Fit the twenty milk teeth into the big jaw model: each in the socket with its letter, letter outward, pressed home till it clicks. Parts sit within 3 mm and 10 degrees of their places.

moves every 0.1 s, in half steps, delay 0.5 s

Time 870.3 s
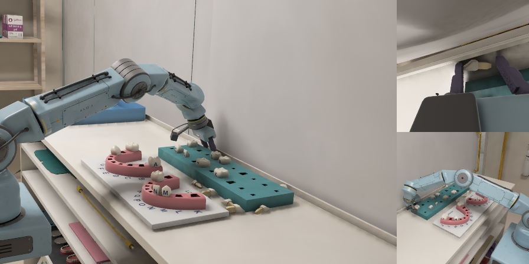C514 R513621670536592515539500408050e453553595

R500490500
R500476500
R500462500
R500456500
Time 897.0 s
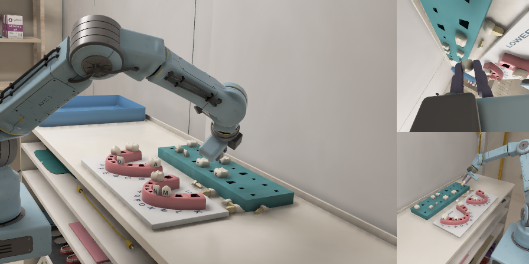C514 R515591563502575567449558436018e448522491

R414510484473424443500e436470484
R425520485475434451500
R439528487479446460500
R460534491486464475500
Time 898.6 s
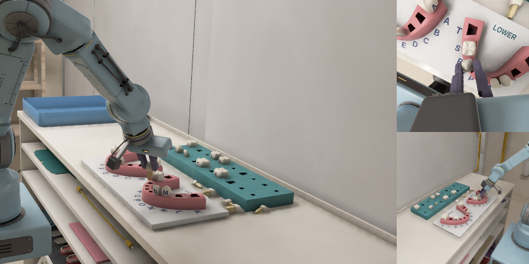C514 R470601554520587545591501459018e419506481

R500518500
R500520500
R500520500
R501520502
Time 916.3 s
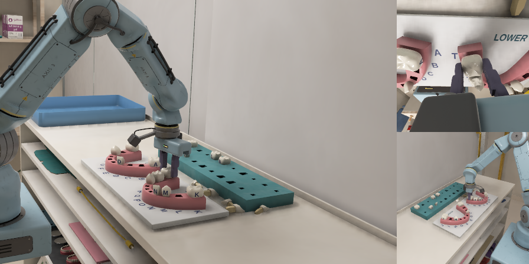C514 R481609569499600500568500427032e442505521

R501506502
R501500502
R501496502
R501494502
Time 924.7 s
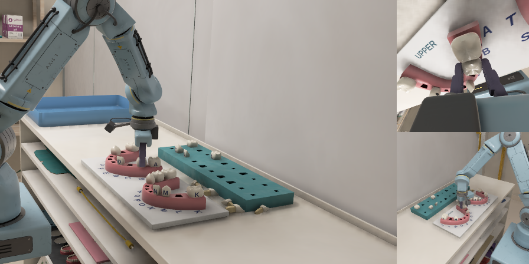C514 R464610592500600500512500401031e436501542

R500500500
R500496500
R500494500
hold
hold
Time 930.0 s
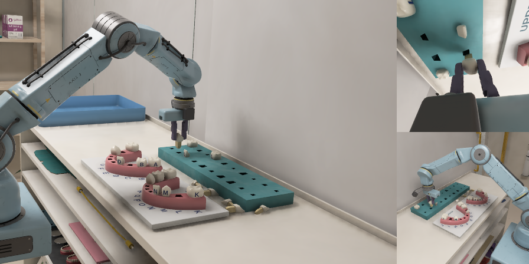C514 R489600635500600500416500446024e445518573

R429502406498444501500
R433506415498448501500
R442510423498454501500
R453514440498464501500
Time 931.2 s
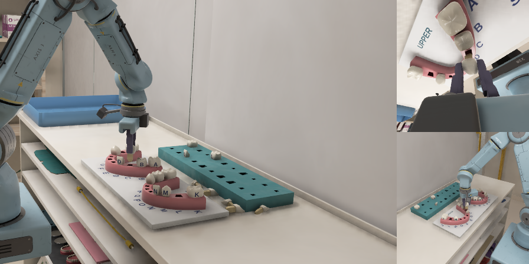C514 R456602591499600500491500400024e425494541

R500508500
R502516499
R502520499
R500518500499500498500
R500520500
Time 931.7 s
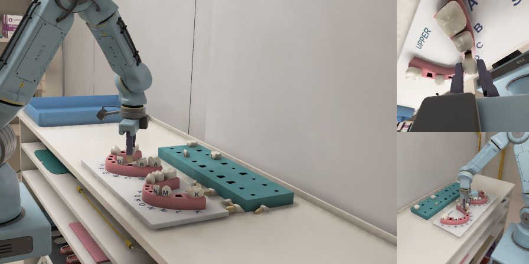C514 R456602591499600500491500400024e425494541

R500522500
R500524500
R500520500
R502518499
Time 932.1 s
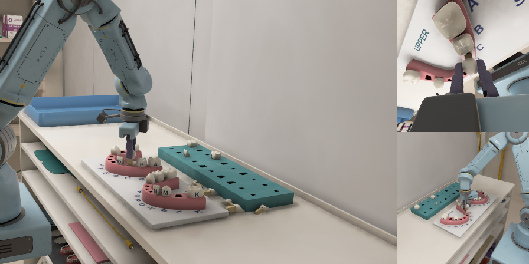C514 R456605591499600500491500400024e428496542

R502522499
hold
hold
R502514499
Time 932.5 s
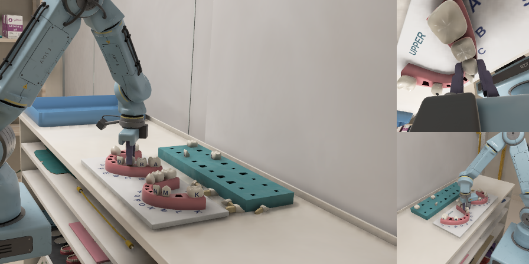C514 R456609591500600499491499400024e430497544

R502508499
R502502499
R502498499
R502496499
hold
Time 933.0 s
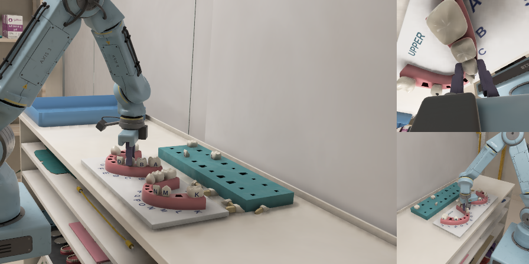C514 R456609591501600499491499400024e430497544

hold
R502496499500500500520
hold
hold
hold
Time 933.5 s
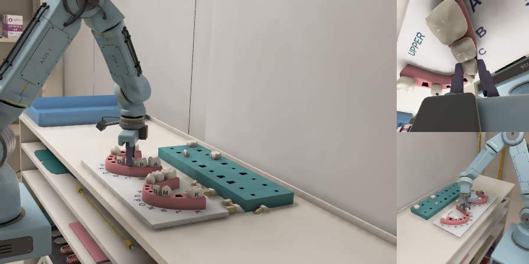C514 R456609591500600500491500400024e430497544

hold
hold
R500490500
R500470500
R502462503500498500500
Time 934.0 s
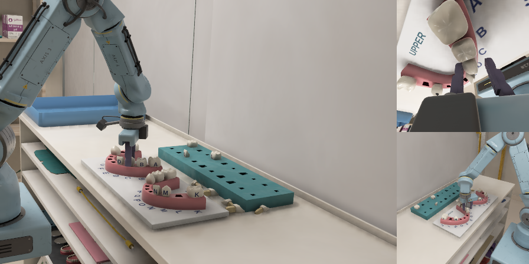C514 R456609591500600500491500400044e429497544

R505470509500494500500
R513484523498480501500
R525492541498460501500e536522504
R539498563500438500500
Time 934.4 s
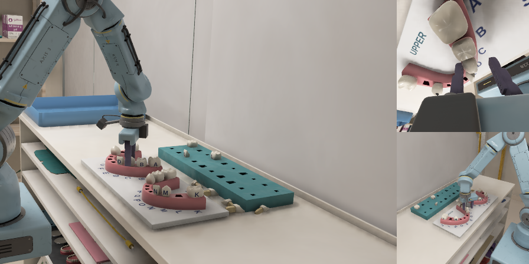C514 R456608591500600500491500400044e429497543

R554502582501418502500
R557502592500410500500
R560502596500406500500
R557502595502408499500
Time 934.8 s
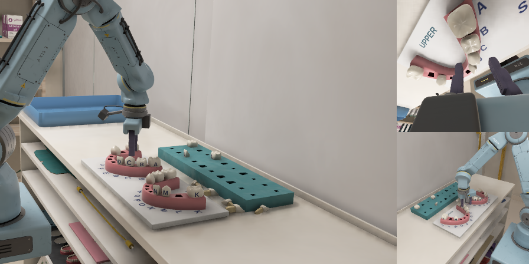C514 R459602596500600499507499400044e429497543

R556502591502412499500e564574546
R553502588502414499500e557574550
R551502582500420500500e539568556
R549502579500422500500e527566563
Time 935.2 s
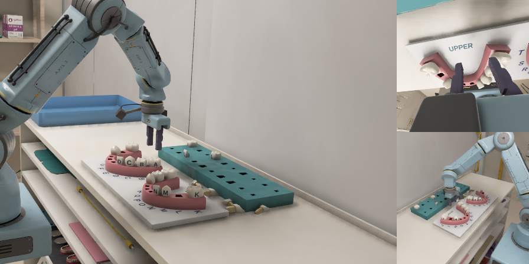C514 R471602615499600499566500425044e445509550

R546504575502426499500
R546506575502426499500
R539510566502436499500
R533516553500448500500
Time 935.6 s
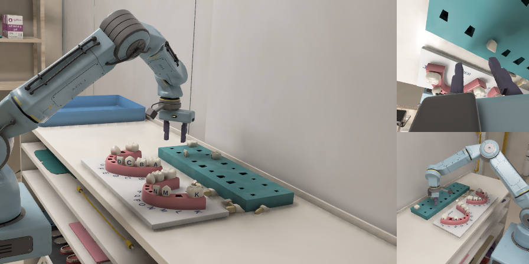C514 R483602634499600499598501480044e456524561

R523520536500464500500
R510524520502482499500
R505518506500492497500
hold
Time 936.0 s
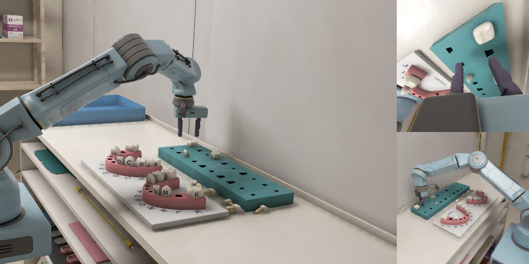C514 R491603648499600500596501527044e458535572

hold
hold
hold
R500502500
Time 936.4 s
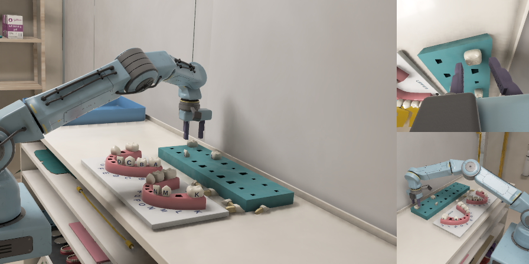C514 R495608654499600500588501548044e459545582

R498512501501502502500
R500522503
R501522502
R501516502
R501508502
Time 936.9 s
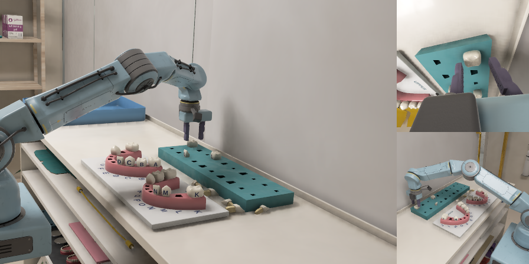C514 R495608654500600500587500548044e459545582

R501504502
hold
hold
R500500500500500500460
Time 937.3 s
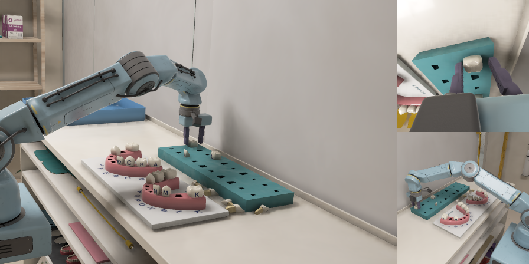C514 R495612655499600500588501548044e459547583

R500500500500500500460
R500500500500500500460
R500500500500500500463
hold
hold
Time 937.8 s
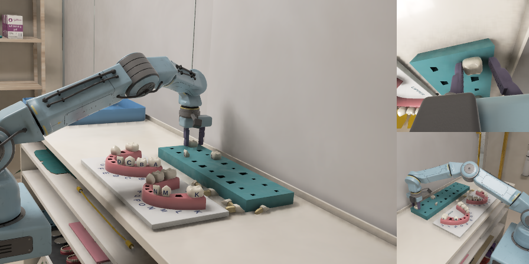C514 R495612655499600500588501548044e459547583

R499496498
R499476498
R498450497500502500500
R488424494500508500500e489464489
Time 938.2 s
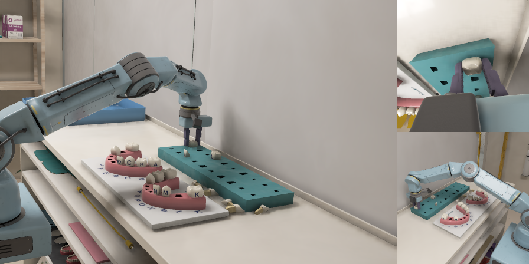C514 R495612655499600500588501548031e459547583

R475412484500516500500
R453424469500532500500
R430444456500546500500
R415466447498554501500e463408437
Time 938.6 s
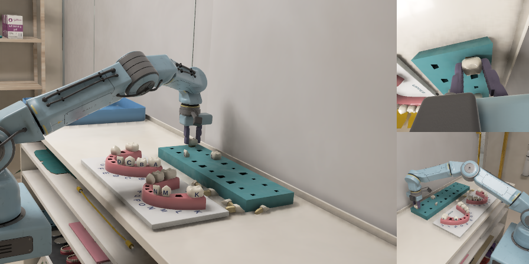C514 R496609655499600500588501547031e459546583

R405482440498560501500e441400447
R399494436498566501500e427402453
R397500433500570500500
R397506433500570500500
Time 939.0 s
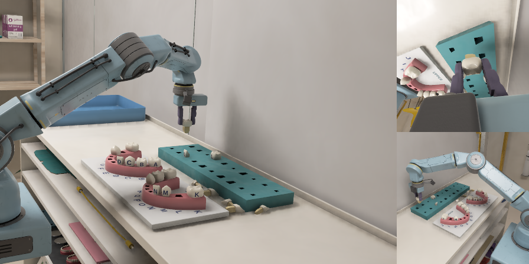C514 R488593650500600501595500531031e456534577

R402514437498564501500
R415526447500554503500
R436542461501542502500
R457548475500528500500
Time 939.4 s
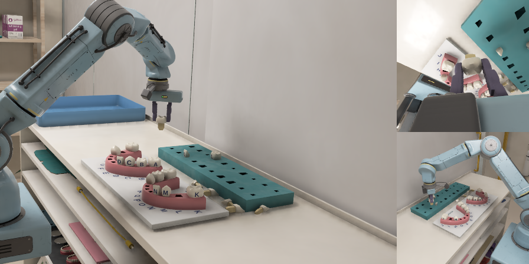C514 R464589635500600500598500478031e440509562

R480542488498514501500
R493532495
R499518498
hold
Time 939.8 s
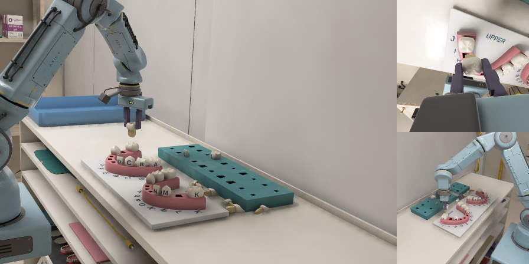C514 R447595623500600500581500441031e428499557

hold
hold
hold
R500506500
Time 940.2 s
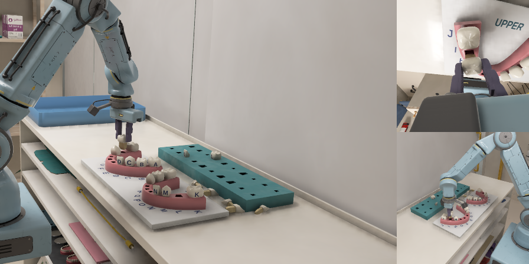C514 R444602621499600500577500436031e429500559

R500514500
R500520500
R500520500502502499500
R500520500
R498522501
R500522500e513512507
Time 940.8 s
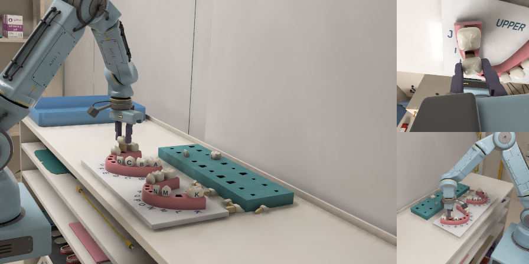C514 R444603621499600500577500436031e430501560

R500520500e515510506
R500516500
R500520500
hold
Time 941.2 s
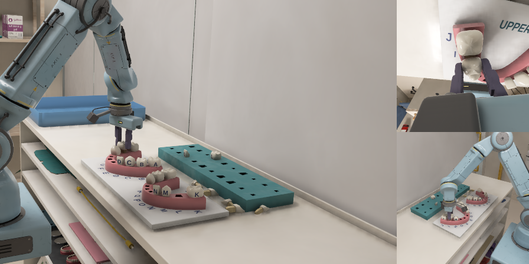C514 R444607621500600500576500436031e431502561

hold
R500512500
R500504500
R500498500
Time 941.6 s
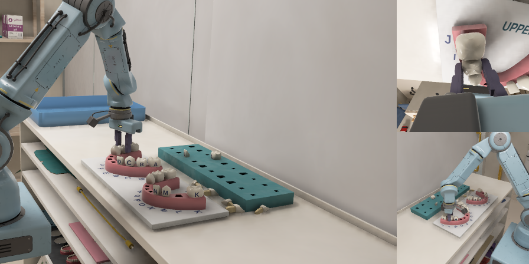C514 R444610621501600500577499436031e433503563

R500494500
hold
hold
R500494500500500500510
R500494500500500500508
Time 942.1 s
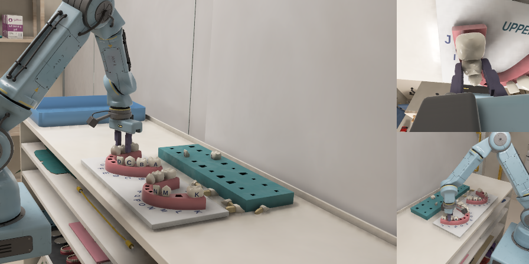C514 R444610621501600500577499436031e432503562

hold
hold
R500490500
R498472501
R508464501500506500500
